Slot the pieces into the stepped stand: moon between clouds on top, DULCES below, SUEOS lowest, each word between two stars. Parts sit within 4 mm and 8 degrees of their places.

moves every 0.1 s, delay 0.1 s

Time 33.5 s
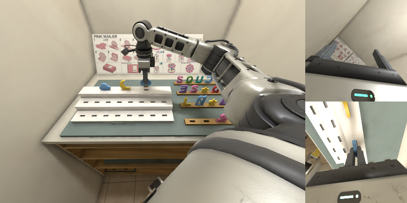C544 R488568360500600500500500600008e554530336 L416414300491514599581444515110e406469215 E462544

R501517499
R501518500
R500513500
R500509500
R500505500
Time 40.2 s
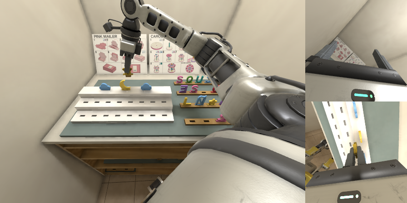C544 R461550353474597500500500600009e537525338 L416414300491514599581444515110e406469214 E462544

R437504488
R437507488
R437512488
R439518489
R445528490
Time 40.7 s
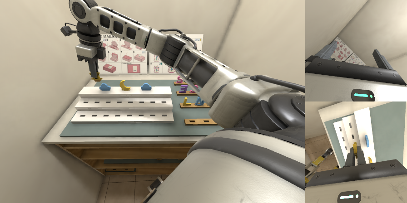C544 R428554346475597499500501600009e506523330 L416414300491514599581444515110e406469214 E462544

R453539492
R467543495
R482539498
R494528501
R499516501
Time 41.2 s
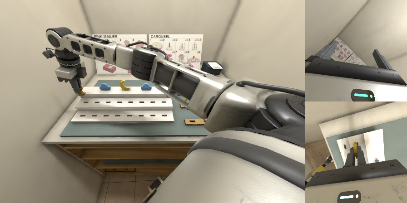C544 R409573343474597500500500600009e492530321 L416414300491514599581444515110e406469214 E462544

R500507501
R500503500
R501502500
hold
hold
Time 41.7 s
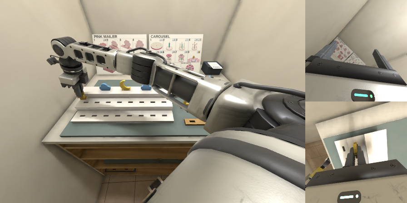C544 R409576343474597500500500600009e492531321 L416414300491514599581444515110e406469214 E462544

hold
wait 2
R500510500e500501501
R500518500
R500519500
R500514500
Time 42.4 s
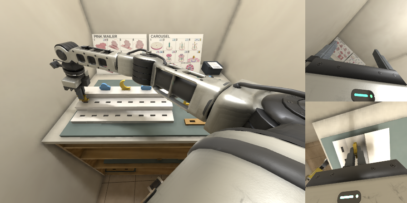C544 R409581343474597500500500600009e492533321 L416414300491514599581444515110e407469214 E462544

R500509500
R500505500
hold
hold
R500501500500500500519
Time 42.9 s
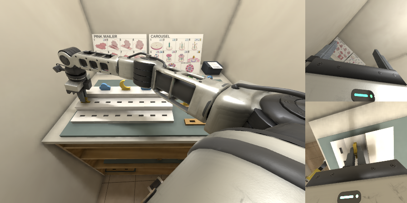C544 R409584343474596500500500600009e492534321 L416414300491514599581444515110e406469214 E462544

hold
R500500500
hold
R500491500
R502477501500501500500
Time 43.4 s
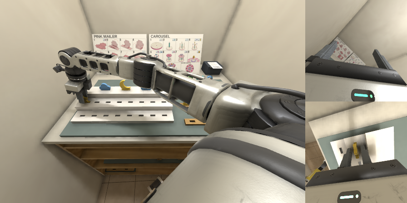C544 R409583343474597500500500600028e492534321 L416414300491514599581444515110e407469214 E462544

R511463502500505499500
R525455505500512499500
R541458509500519498500
R553469511499525498500e547489527
R561481512499529497500e552493524
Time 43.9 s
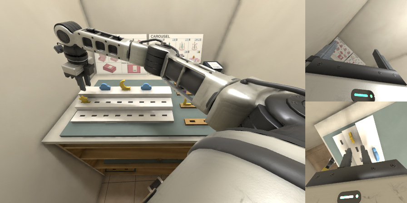C544 R425563346477597507526500597028e507527331 L416414300492514599581444515110e406469214 E462544

R565490512498531497500e554498520
R565496512498531497500
R566501512498531498500
R566505512497531498500
R566507511497531498500
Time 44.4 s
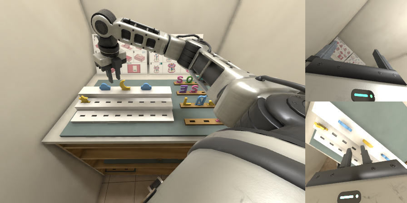C544 R460561353486598515574500568028e536528338 L416414300492514599581444515110e406469214 E462544

R566508511497531498500
R566509511497531498500e551500494
R565510511497531498500
R564510510497531499500
R564510510497531499500
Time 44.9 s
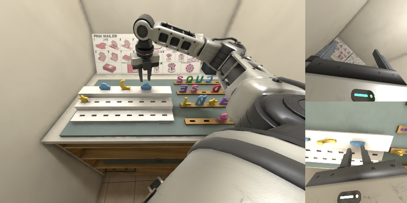C544 R494565358497599515599501517028e564529334 L416413300492514599581444515110e407469215 E462544

R564509510497530499500
R564509510497530500500
R564509511497531500500
R564509510497530500500
R563509510498530500500
